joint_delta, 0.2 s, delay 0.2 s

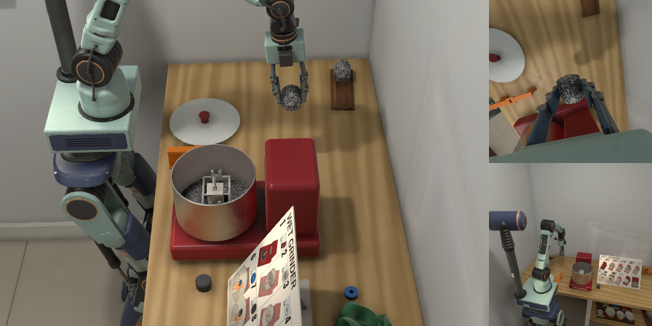R joints 11 18 8 104 -3 52 -90, 518 -34 219, 10 0 -99, 99 -4 10, 50. Torso joints 408. Base. Camera 421 -1517 1453, -1 71 -71, 100 -1 -3

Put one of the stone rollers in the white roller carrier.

R592433475535528553369491 B500500500
